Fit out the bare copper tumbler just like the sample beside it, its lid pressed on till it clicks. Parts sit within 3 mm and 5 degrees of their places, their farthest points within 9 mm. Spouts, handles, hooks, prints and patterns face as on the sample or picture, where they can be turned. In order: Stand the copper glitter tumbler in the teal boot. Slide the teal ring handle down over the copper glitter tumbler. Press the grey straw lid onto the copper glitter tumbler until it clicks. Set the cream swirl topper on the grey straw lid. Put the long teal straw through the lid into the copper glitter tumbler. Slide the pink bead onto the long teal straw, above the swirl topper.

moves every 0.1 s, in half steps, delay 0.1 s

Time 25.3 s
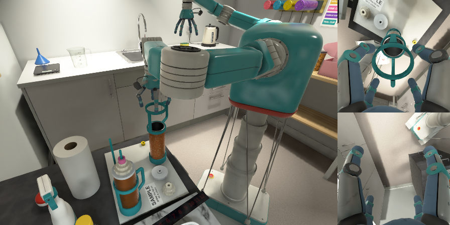C531 R528542546499600500450499414126t500427623i572500623m500572623r428500623e592518564 L487587405500600500402500481089t500551623i551500623m500448623r449500623e508531336

Lt500492500i495500500m500506500r506500500
Lt500491500
L502498500t500497500i495500500
Lt500497500i495500500m500505500r505500500
Lt500500501i499500500m500501500r501500500
L502500500t500491499i488500499m500513499r512500499
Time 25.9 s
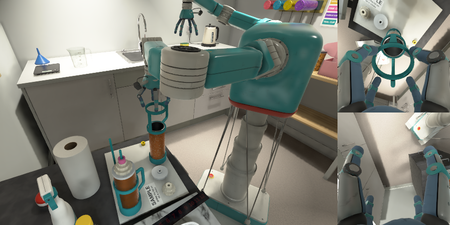C531 R528542546499600500450499414126t500427623i572500623m500572623r428500623e592518564 L487587405500600500402500481075t500544623i545500623m500455623r456500623e508531336

Lt500498500i497500500m500503500r503500500
L504500500t500491498i486500498m500514498r513500498
L504506500t500502501i502500501m500498501r498500501
L502514500
L502522500i506500501m500494501r494500501
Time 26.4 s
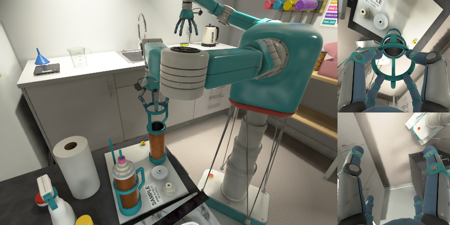C531 R528542546499600500450499414126t500427623i572500623m500572623r428500623e592518564 L487588405499600500402499481061t500538623i536500623m500463623r463500623e508532336

L502536500t500504501i506500501m500494501
L502554498t500505501i507500501m500493501r494500501
L502568496t500506500i506500500m500491501r492500501
L504578500t500505501i505500501r488500502e495530507
L502584500t500506501m500488502r486500502
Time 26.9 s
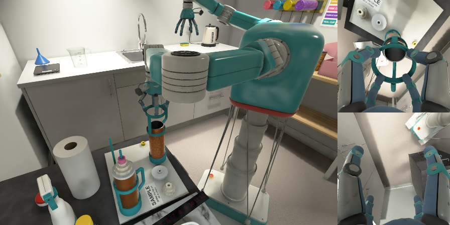C531 R529542546499600500450499414126t500427623i572500623m500572623r428500623e592519564 L487596405498600500402498481061t500539622i540500622m500464622r467500621e508535336

L500576500i505500502m500487502r484500502
L502566500502500498500t500505501i505500502m500487502r483500502
L504558500m500487501r482500502
L502552500t500499500i505500503m500487501r481500502
L500540498t500497500i499500501m500488501r484500501
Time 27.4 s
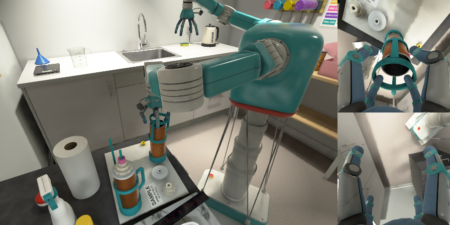C531 R528542546499600500450499414126t500427623i572500623m500572623r428500623e592519564 L487608405499600501402500481070t500545624i545500623m500461623r462500623e507540337

L504542496i497500500m500485502r483500501
L503550494i496500499m500483501r481500500
L499558492t500499499m500481501r480500500
L501568490m500479501r479500500
L503574490m500478501r478500500
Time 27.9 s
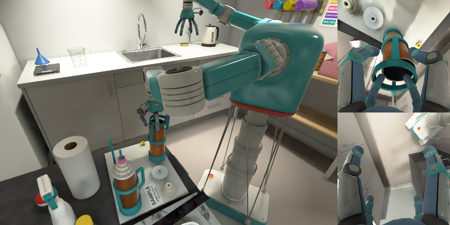C531 R528542546499600500450499414126t500427623i572500623m500572623r428500623e592519564 L487612406500600505402500482063t500542623i542500623m500465622r463500623e507542336

L496500498500500500500t500498500i499500500r479500500
Lm500477501r478500500
Lm500477501r479500500
Li499500500m500479500r480500499
hold
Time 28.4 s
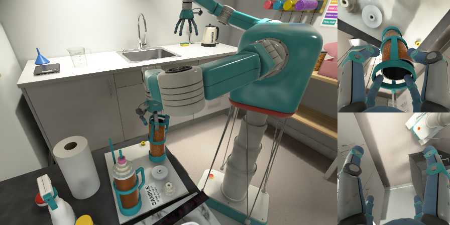C531 R528542546499600500450499414126t500427623i572500623m500572623r428500623e592518564 L486611407500600507402501482066t500540623i541500623m500461624r461500624e508541336

L500506496m500479499r479500499
L500504498
L502502498
L502500498m500478498
Lr478500498
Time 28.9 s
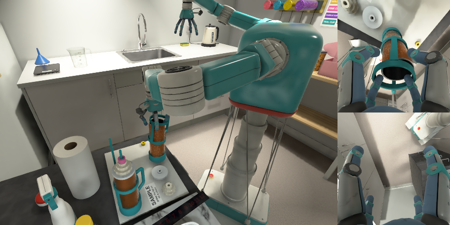C531 R528542546499600500450499414126t500427623i572500623m500572623r428500623e592518564 L486610406500600506402501482067t500540623i541500623m500460624r460500624e508541336

L500500498r479500498
L502502496496500500500
L501502492m500481498
L501500488496500500500m500482499r481500499
L500500486494500501500r482500499
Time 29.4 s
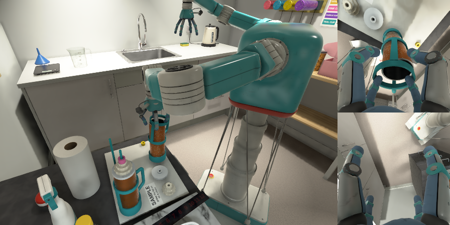C531 R528542546499600500450499414126t500427623i572500623m500572623r428500623e592518564 L486610405500600505402501482068t500540623i541500623m500458623r458500623e508541336

L500500486m500482499
L502500484494500499500m500483499r483500499
L502500484494500499500
L502500486494500499500r484500499
L502502486
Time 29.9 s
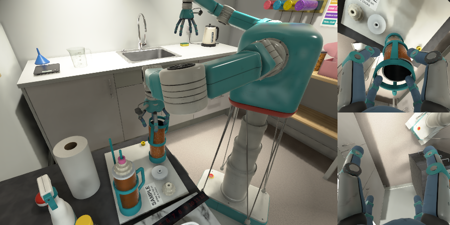C531 R528542546499600500450499414126t500427623i572500623m500572623r428500623e592518564 L486610402499600501402499482068t500540623i541500623m500458623r457500623e509539334

L503502490496500498500m500484499r485500500
L503500492496500498500r486500500
hold
Lm500484500r487500500
Lm500485500r488500500
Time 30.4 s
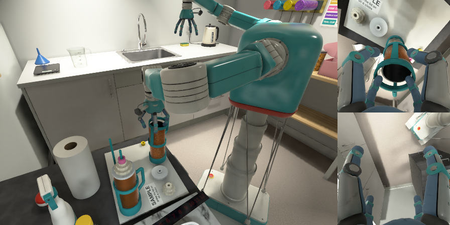C531 R528542546499600500450499414126t500427623i572500623m500572623r428500623e592518564 L486610400499600500402499481068t500540623i541500623m500459623r457500623e509539334

hold
Lr489500500
L502496498
L502490498r490500501
L502484498498500498500m500486500
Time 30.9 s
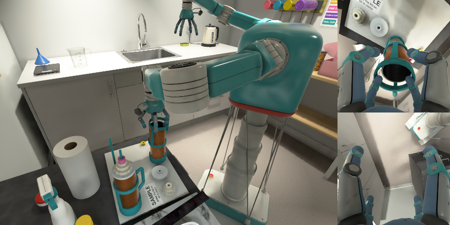C531 R528542546499600500450499414126t500427623i572500623m500572623r428500623e592518564 L486609400499600499402499482071t500540623i541500623m500456624r456500623e509538334

L502482500m500489499r492500500
L502480504m500492499r493500500
L505482506m500506500r501500500
Lm500512500r508500500
Lm500512500r510500499
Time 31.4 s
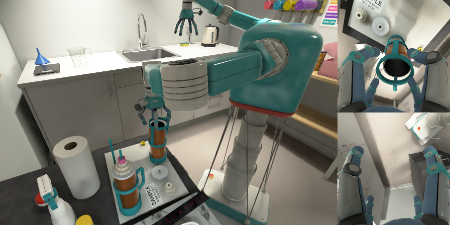C531 R528542546499600500450499414126t500427623i572500623m500572623r428500623e592518564 L486605401500600499402500482075t500540623i541500623m500452623r452500624e509537334

Lm500508500
hold
Lt500505500i505500500m500497500r497500500
L505498506t500514500i513500500m500487500r488500500
L505498511t500515500i515500500m500486500r486500500
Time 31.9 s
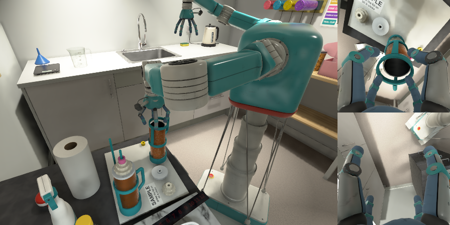C531 R528542546499600500450499414126t500427623i572500623m500572623r428500623e592518564 L486606401500600499402500481076t500545623i545500624m500455623r455500623e509537334

L508496515
L508498515
L508498517
L508498515
Lm500499500
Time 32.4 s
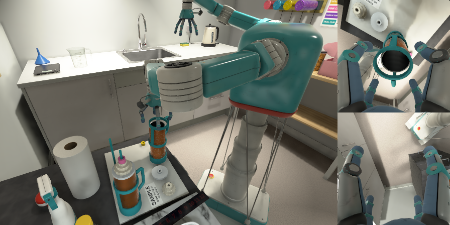C531 R528542546499600500450499414126t500427623i572500623m500572623r428500623e592518564 L488606405500600499402500482097t500556623i556500623m500445623r445500623e507539337

L502498502
hold
hold
L506504501500500504500
L508510503503500508500
L510514503503502510500
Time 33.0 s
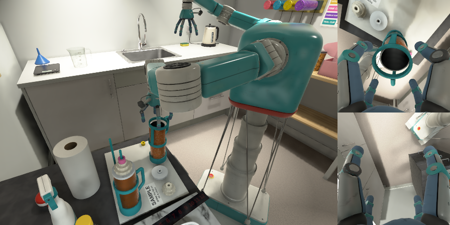C531 R528542546499600500450499414126t500427623i572500623m500572623r428500623e592518564 L488606406499600499402499481097t500556623i556500623m500445623r445500623e507540337

L508516501503500510500
L506512501
L502506500500500502500
hold
hold
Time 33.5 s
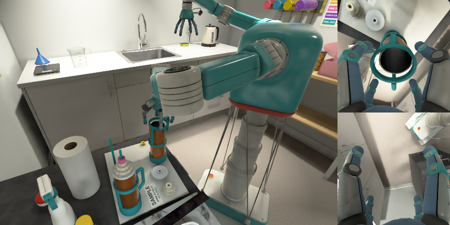C531 R528542546499600500450499414126t500427623i572500623m500572623r428500623e592518564 L490610407493600501402493482097t500556623i556500623m500445623r445500623e507542337

hold
Lt500495500i496500500m500505500r505500500
hold
Lt500495500i496500500r505500500
Li496500500m500505500r505500500
Li496500500m500505500r505500500
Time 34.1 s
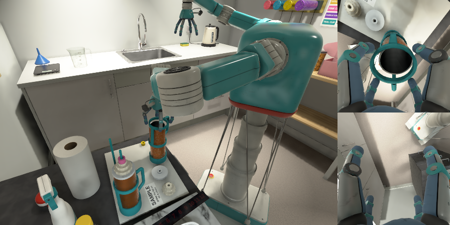C531 R528542546499600500450499414126t500427623i572500623m500572623r428500623e592518564 L490610406493600501402493482087t500550623i552500623m500449623r450500623e507542337

Lt500499500i495500500m500505500r505500500
Lt500498500i495500500m500505500r505500500
Lt500497500i495500500m500499500r501500500
Lt500497500i501500500m500499500
Lt500496500i501500500
L502498500t500494500i490500499m500511499r511500499
Lt500481497i470500494m500530494r530500494
Lt500469492i455500484m500545484r545500483
Lt500466490i452500481m500547481r547500480
Lt500467490
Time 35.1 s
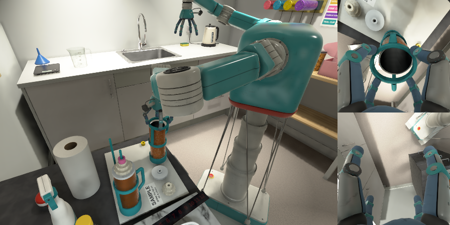C531 R528542546499600500450499414126t500427623i572500623m500572623r428500623e592518564 L490610407493600501402493482078t500546623i547500623m500454623r455500623e507542337

Li453500482r546500481
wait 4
L502500500
L502502500
L500502498500502498500
L498504498500502496500
L498504500500502496500
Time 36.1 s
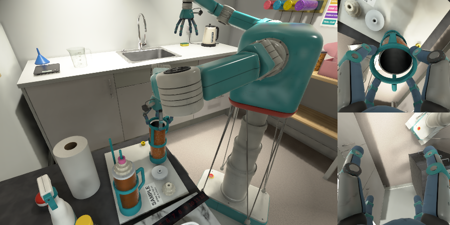C531 R528542546499600500450499414126t500427623i572500623m500572623r428500623e592518564 L489610406493600500402494483077t500545623i546500623m500454623r455500623e507542337

L498504500500502496500
L498504500499502494500
L496506500497502494500
L496506500497502494500
hold
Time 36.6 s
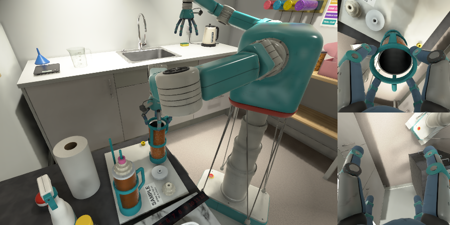C531 R528542546499600500450499414126t500427623i572500623m500572623r428500623e592518564 L488610407496600500401496484077t500545623i546500623m500454623r455500623e506542338

L500506500500502496500
hold
L502506498
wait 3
L502510498
L502510498498500496500
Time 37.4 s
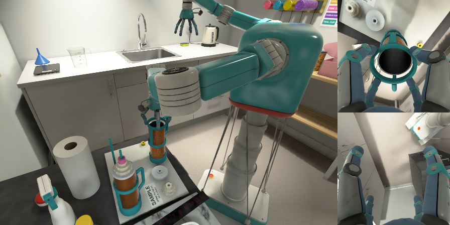C531 R528542546499600500450499414126t500427623i572500623m500572623r428500623e592518564 L488611407498600500401498485077t500545623i546500623m500454623r455500623e506543338

L502512498
hold
hold
L504514498
L504516498m499546482
L502518498m499546481
L502518498
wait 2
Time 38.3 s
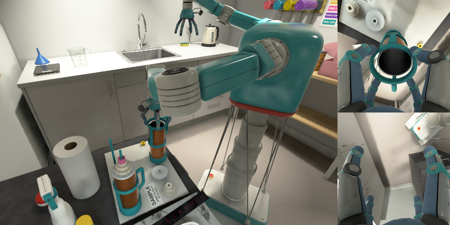C531 R528542546499600500450499414126t500427623i572500623m500572623r428500623e592518564 L488611407498600499401498485077t500545623i547500623m500454623r456500622e506543338

L504510498
L504504498
L502500498
L504498498500500498500
L504498498
hold
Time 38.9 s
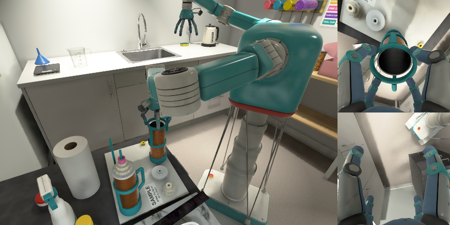C531 R528542546499600500450500414126t500427623i572500623m500572623r428500623e592518564 L488611407499600500401498485077t500545623i546500623m500454623r456500623e506543338

L502498500
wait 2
L502500500
L502502500
L502502500498500498500
L502502500498500496500
L502502500497500494500
hold
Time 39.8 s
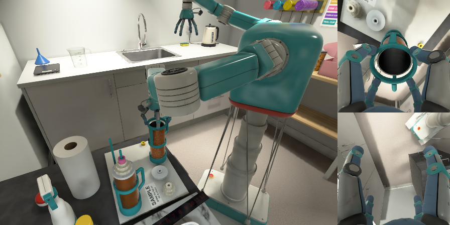C531 R528542546499600500450499414126t500427623i572500623m500572623r428500623e592518564 L488611407499600499401499485077t500545623i546500623m500454623r456500622e505543339

hold
hold
L506502497
hold
hold
L504506500
hold
L504506498
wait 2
L506510497
L506512499
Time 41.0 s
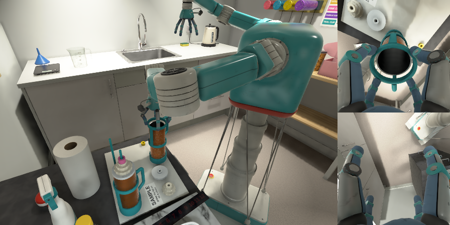C531 R528542546499600500450499414126t500427623i572500623m500572623r428500623e592518564 L488611407500600498401500485077t500545623i546500623m500454623r456500622e505543339

L506516499
L504518498
L504520498
hold
hold
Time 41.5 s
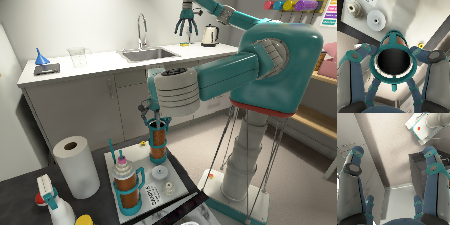C531 R528542546499600500450499414126t500427623i572500623m500572623r428500623e592518564 L488611407499600498401499485077t500545623i547500623m500454623r456500622e505544339

hold
L504518498502502496500
hold
L504522498501500494500
L504524498
L504524498
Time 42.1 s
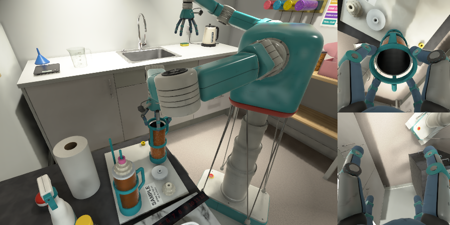C531 R528542546499600500450499414126t500427623i572500623m500572623r428500623e592519564 L488612407500600499401500485077t500545622i547500623m500454623r456500622e506544339

hold
hold
hold
L502516498
L500516498501500492500
hold
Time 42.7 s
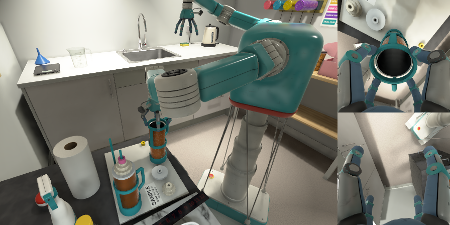C531 R528542546499600500450499414126t500427623i572500623m500572623r428500623e592518564 L488612407500600499401500485077t500545622i547500623m500454623r456500622e506544339

L504518498
L506520499
L506524499
hold
hold
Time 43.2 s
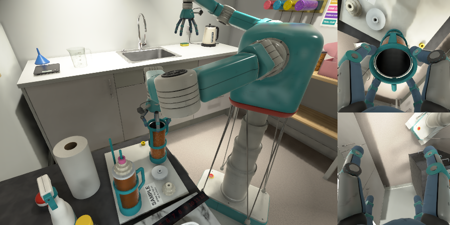C531 R528542546499600500450499414126t500427623i572500623m500572623r428500623e592518564 L488613407501600499401501484077t500545622i547500623m500455623r456500622e506545339

hold
hold
L504524498
L504526498
L504528498
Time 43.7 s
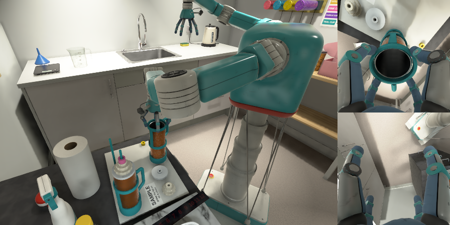C531 R528542546499600500450499414126t500427623i572500623m500572623r428500623e592518564 L488614407502600499401501485077t500545622i547500623m500454623r456500622e505545339

L504530498
L506532495500502498500
L506534495
L504534496500500498500
L504532496
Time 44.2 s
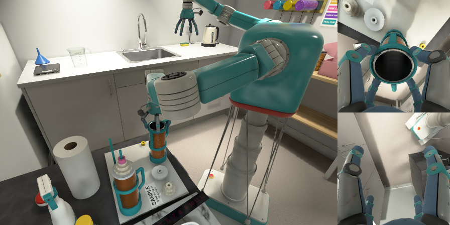C531 R528542546499600500450499414126t500427623i572500623m500572623r428500623e592518564 L488616407500600499401500485077t500545622i547500623m500454623r456500622e506546339

L504528496500500498500
hold
hold
L504528498
L504534498
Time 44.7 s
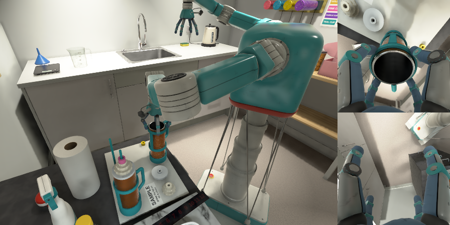C531 R528542546499600500450499414126t500427623i572500623m500572623r428500623e592518564 L488617407500600500401500485077t500545622i547500623m500455623r456500622e506547339

L504538498
L504540498
L504540498
L504540498
L504540498
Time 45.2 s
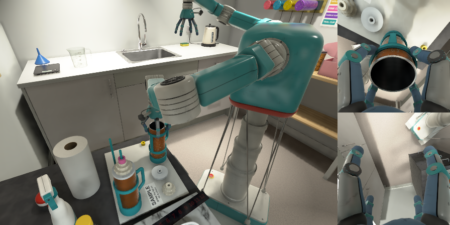C531 R528542546499600500450499414126t500427623i572500623m500572623r428500623e592518564 L488622407500600499401500485077t500545622i547500623m500455623r456500622e506549340

L506540497
L506540497
L504538498e499514506
L506538497
L504538498
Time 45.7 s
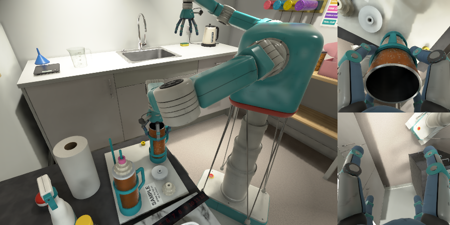C531 R528542546499600500450499414126t500427623i572500623m500572623r428500623e592518564 L488626407500600499401500485077t500545622i547500623m500455622r456500622e505551341

L506538497
L504534498
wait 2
L506524497
hold
L504522498t500475494i462500489m500537489r535500489
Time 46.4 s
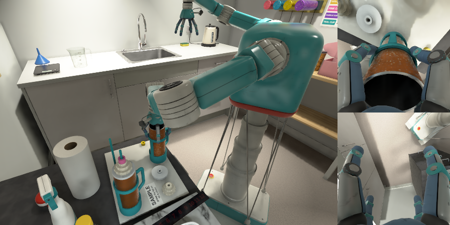C531 R528542546499600500450499414126t500427623i572500623m500572623r428500623e592518564 L488628407500600499401500485077t500545622i547500623m500455623r456500622e505552341

L504512498t500491499i486500499m500513499r513500499
L506502497t500501500i500500501m500499500r499500500
L504500498t500502500i502500500m500498500r498500500
L504496498t500503500i503500500m500497500r498500500
L504480498t500503500i504500500m500497500r497500500
L502458498500504500500t500506500i506500500m500494500r492500500
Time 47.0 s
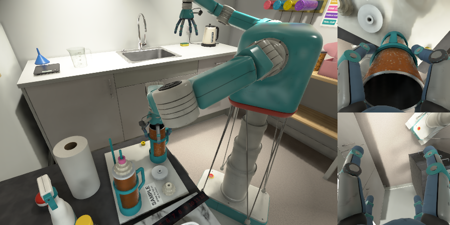C531 R528542546499600500450500414126t500427623i572500623m500572623r428500623e592518564 L488627407501600499401501485085t500550622i551500623m500451623r452500622e505551341

L501430494500516500500t500506500i503500500
L502410486500530500500t500503501r495500501
L503404470502540500500
L506414451502544500500
L510444430500548502500
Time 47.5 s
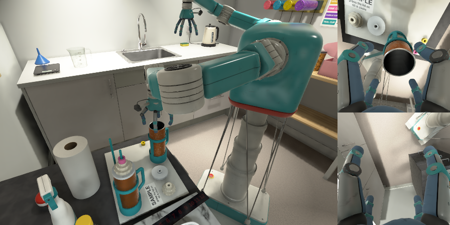C531 R528542546499600500450499414126t500427623i572500623m500572623r428500623e592518564 L489607402501600500400501509094t500554623i554500623m500446623r446500623e507540336

L511482418500548502500r501500500
L509526422500546502500
L507564441500540500500
L505588459500528500500
L503598475500516500500
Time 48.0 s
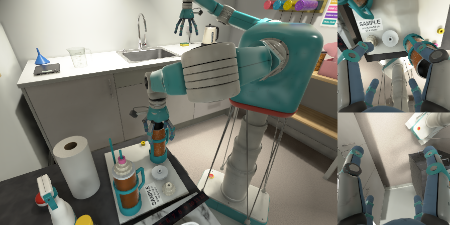C531 R528542546499600500450499414126t500427623i572500623m500572623r428500623e592518564 L491614383499600500413499549094t500554623i554500623m500446623r446500623e519530325

L503604488500508500500
L504604496e480564516
L502602498e484564516
L500594500
L502574500
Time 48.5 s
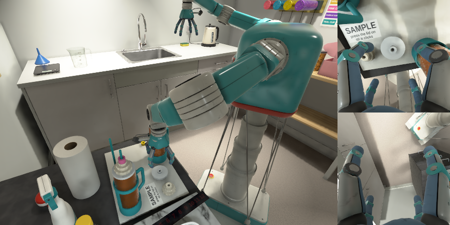C531 R528542546499600500450499414126t500427623i572500623m500572623r428500623e592518564 L491640382500600500415500552094t500554623i554500623m500446623r446500623e515543327

L502550500
L502524498
L502506500
hold
hold
hold
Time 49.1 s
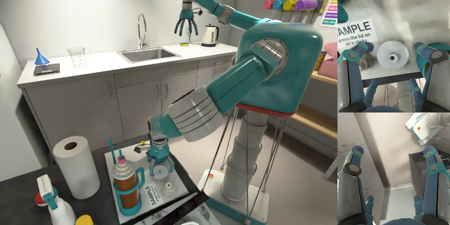C531 R528542546499600500450499414126t500427623i572500623m500572623r428500623e592518564 L491650382499600500415500552094t500554623i554500623m500446623r446500623e515552329

hold
hold
L500496500
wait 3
L500510496t500495500i495500500m500506500r505500500
L499522494
L499530494i495500500m500506500r505500500
L500534496t500498500i495500500m500506500r505500500
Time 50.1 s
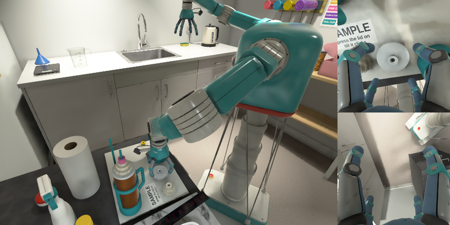C531 R528542546499600500450499414126t500427623i572500623m500572623r428500623e592518564 L490653381499600500415499552086t500550623i550500623m500451623r450500623e515555330

L502530498i495500500m500506500r505500500
L502520498t500498500i495500500m500506500r505500500
L502508500t500497500i495500500m500505500r505500500
Lt500496500i495500500m500505500r505500500
Lt500496500i495500500m500505500r505500500
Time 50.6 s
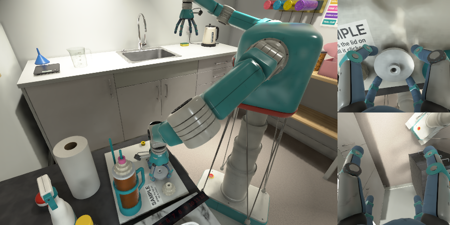C531 R528542546499600500450499414126t500427623i572500623m500572623r428500623e592518564 L490659381499600500415500552075t500547623i544500623m500458623r456500623e515559331

Lt500495500i495500500m500505500r505500500
L500498498t500495500i499500500m500505500r501500500
Lt500495500m500499500
Lt500494499i490500498m500510498r511500498
Lt500481495i471500491m500528491r529500491
Lt500470489i457500481m500543480r543500480
